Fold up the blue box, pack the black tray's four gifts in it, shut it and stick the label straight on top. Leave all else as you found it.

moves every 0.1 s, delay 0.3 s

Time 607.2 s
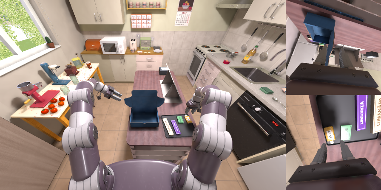C544 R603667368500600500400500490044e577572315 L459641388573568506492500600040e434577323

hold
hold
R491498499500502500500
R482497500500504500500
R473496500500506500500
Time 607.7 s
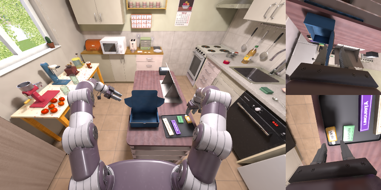C544 R604669368500600499401500489044e578574316 L459641388573568506492500600040e434577323

R469495499500508500500
R471495499500507500500
R477497499500505501500
R487502498500503501500
R496505499
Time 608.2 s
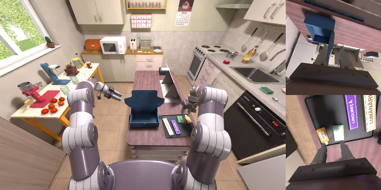C544 R593667369500600500400500499044e572570316 L459641388573568506492500600040e434577323

R500504499
hold
hold
hold
R508498499500498500500
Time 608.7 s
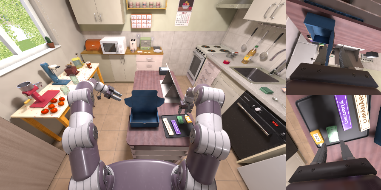C544 R588669369500600500400500503044e569570316 L459641388573568506492500600040e434577323

R517497499500496500500
R526497499500494500500
R531496498500492500500
R529496498501493500500
R522497498501494499500
R512501499
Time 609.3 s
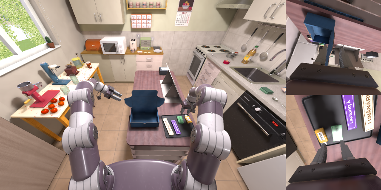C544 R594668369500600499400500497044e573571316 L459641388573568506492500600040e434577323

R504505499
R500504499500500500500
hold
hold
R492498499500502500500
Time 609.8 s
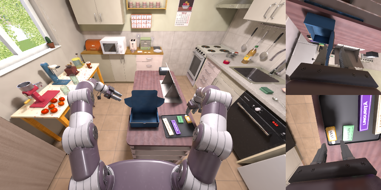C544 R604668369500600500401500489044e578573316 L459641388573568506492500600040e434577323

R483497499500504500500
R473496499500506500500
R468495499500508500500
R470495499500507500500
R477497499500505500500
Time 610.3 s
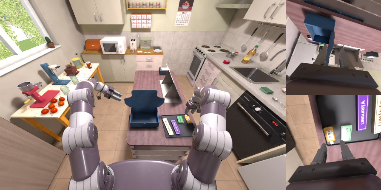C544 R601668369500600500400500492044e576572316 L459641388573568506492500600040e434577323

R488502499500503501500
R496506499
hold
R501501499500500500500
hold
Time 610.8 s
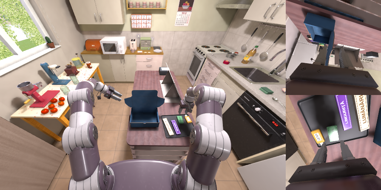C544 R588667369500600500400500502044e569569315 L459641388573568506492500600040e435577323

hold
R508498499500498500500
R517497499501496500500
R526496499501494499500
R531495499501493499500
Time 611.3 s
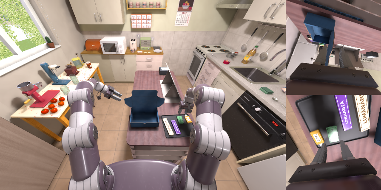C544 R588669369500600500400500502044e569570316 L459641388573568506492500600040e434577323

R530495499501493499500
R523496499501495499500
R512502499500497500500
R504505499500499500500
R500504499
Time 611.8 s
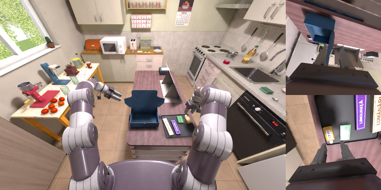C544 R602667369501600501400501491044e576571315 L459641388573568506492500600040e434577323

hold
hold
hold
R492498499500502500500
R482497499500504500500
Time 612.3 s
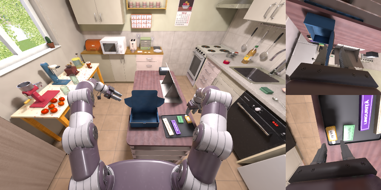C544 R604669369500600501401501489044e578573315 L459641388573568506492500600040e434577323

R473496499499506500500
R468495499499507501500
R469496498499507501500
R476497498499505501500
R487501499500503500500
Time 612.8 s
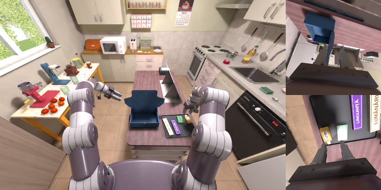C544 R596668369501600500400501496044e574571315 L459641388573568506492500600040e434577323

R496505499
R500505499
hold
hold
hold
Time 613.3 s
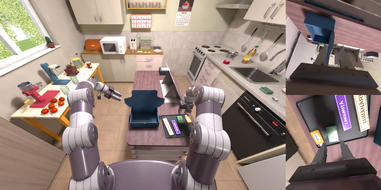C544 R588669369500600500400500503044e569569316 L459641388573568506492500600040e434577323

R508497499500498500500
R518497499500496500500
R527496499500494501500
R531495499500493500500
R529496499500493500500
R523497499500494500500
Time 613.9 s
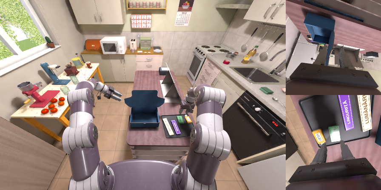C544 R591668369500600500400500500044e571570316 L459641388573568506492500600040e435577323

R513501499
R504505499
R500504499501500499500
hold
hold
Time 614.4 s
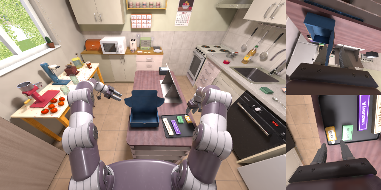C544 R604668369499600499401499489044e578573316 L459641388573568506492500600040e434577323

hold
R492498499500502500500
R482497499500504500500
R473496499500506500500
R468495499500507500500
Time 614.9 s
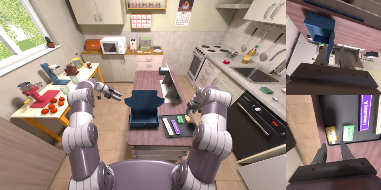C544 R604669369500600500401500489044e578573316 L459641388573568506492500600040e434577323

R470496499500507500500
R477497499500505501500
R488502500500503501500
R496506499
R500505499
